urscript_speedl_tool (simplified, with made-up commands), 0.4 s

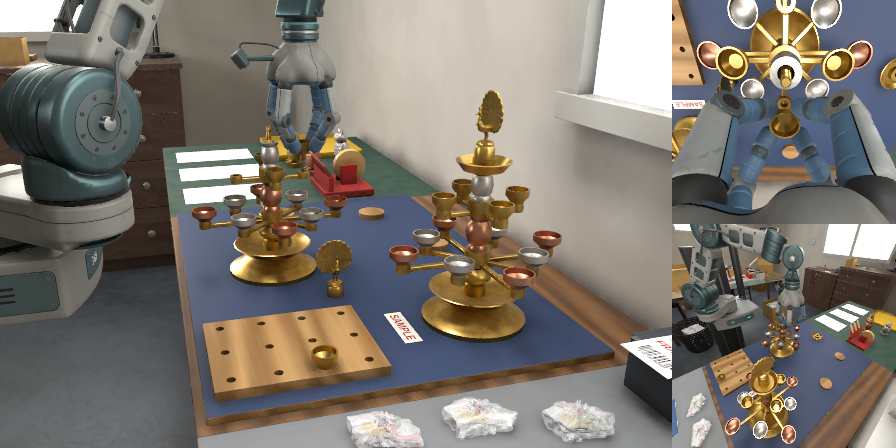R -56 224 1058, 0 100 0, 50 0 87, 28, tips 0 -22 157, 23 0 158, 0 25 158, -23 0 158. Base. Camera 460, 0 33 94, 100 0 0

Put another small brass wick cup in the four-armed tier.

speedl(in_tool([-0.001, -0.001, 0.063, 0.00, 0.00, 0.00]), a=5)
rq_move(234)
set_thumb([0.000, 0.000, 0.000])
set_index([0.001, 0.003, 0.000])
set_middle([0.000, 0.000, 0.000])
set_ring([0.000, 0.003, 0.000])
set_base([0.000, 0.000, 0.000])
